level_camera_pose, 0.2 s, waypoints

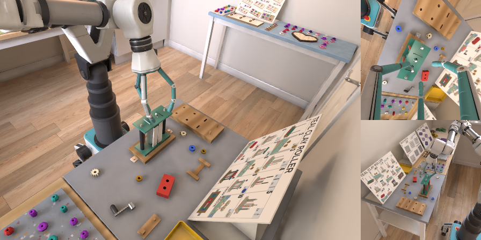R -33 455 502, 23 95 -20, 72 -30 -62, 70, tips 0 -41 200, 36 21 200, -36 21 200. Base. Camera 637, 7 69 72, 100 -10 0
R492614375523595480572470438070t500500500i500500500m500500500 B500500500

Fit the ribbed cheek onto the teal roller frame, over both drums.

Ri501501500
